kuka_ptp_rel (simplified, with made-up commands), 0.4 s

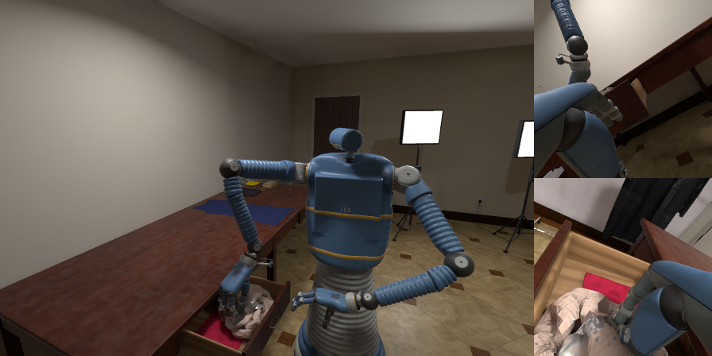R joints 108 39 10 116 15 50 -30, 561 -458 727, 1 0 -100, 90 -44 1, 0, tips 28 66 195, 37 91 199, 7 91 199, -22 87 193. L joints 42 31 83 94 -21 -10 -121, 384 -132 659, 3 -55 -84, -5 83 -55, 154, tips 26 18 196, 37 -167 199, 7 -168 199, -22 -169 194. Torso joints 319. Camera 1557 82 1638, -91 -34 -22, -35 94 -1

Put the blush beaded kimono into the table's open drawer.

R: PTP_REL {A1 0.93, A2 0.03, A3 -0.37, A4 0.65, A5 0.30, A6 -0.01, A7 -0.20}
R: GRIP(50.9)
R: SET_thumb({thumb_x -3.3, thumb_y -46.8, thumb_z 7.5})
R: SET_index({index_x 0.6, index_y 36.7, index_z 5.4})
R: SET_middle({middle_x -0.8, middle_y 28.5, middle_z 2.4})
R: SET_ring({ring_x 1.0, ring_y 19.8, ring_z -0.7})
